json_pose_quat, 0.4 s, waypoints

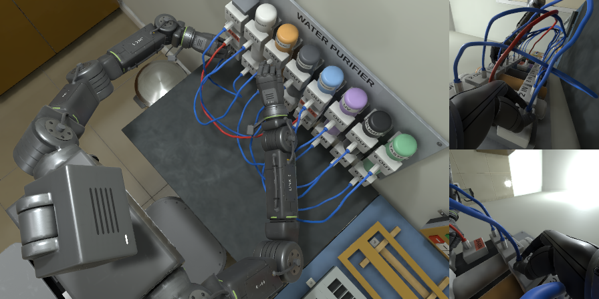R 589 108 310, 70 60 -39, -1 55 84, 2, tips 17 30 104, 13 51 105, 6 38 52, -9 36 47, -18 35 43. L 595 265 148, 63 -44 -64, -2 81 -58, 2, tips 18 -28 104, 14 -48 105, 5 -37 53, -9 -36 47, -19 -35 43. Base. Camera 183 -177 1286, 17 19 -97, 74 -67 0
{"right": {"position": [0.589, 0.108, 0.310], "rotation": [0.332, 0.177, 0.814, 0.442], "gripper": 0.002, "thumb": [0.017, 0.030, 0.104], "index": [0.013, 0.051, 0.105], "middle": [0.006, 0.038, 0.052], "ring": [-0.009, 0.036, 0.047], "little": [-0.018, 0.035, 0.043]}, "left": {"position": [0.595, 0.265, 0.148], "rotation": [0.315, -0.112, 0.899, -0.284], "gripper": 0.002, "thumb": [0.018, -0.028, 0.104], "index": [0.014, -0.048, 0.105], "middle": [0.005, -0.037, 0.053], "ring": [-0.009, -0.036, 0.047], "little": [-0.019, -0.035, 0.043]}, "base": [0.000, 0.000, 0.000]}

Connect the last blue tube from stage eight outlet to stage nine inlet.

{"right": {"position": [0.591, 0.108, 0.307], "gripper": 0.000, "thumb": [0.020, 0.063, 0.085], "index": [0.020, 0.020, 0.087], "ring": [-0.009, 0.037, 0.047]}, "left": {"position": [0.594, 0.264, 0.148], "rotation": [0.306, -0.155, 0.900, -0.268], "gripper": 0.000, "thumb": [0.018, -0.059, 0.088], "index": [0.020, -0.017, 0.086], "middle": [0.005, -0.037, 0.054], "ring": [-0.009, -0.037, 0.047], "little": [-0.018, -0.035, 0.043]}, "base": [0.000, 0.000, -0.001]}
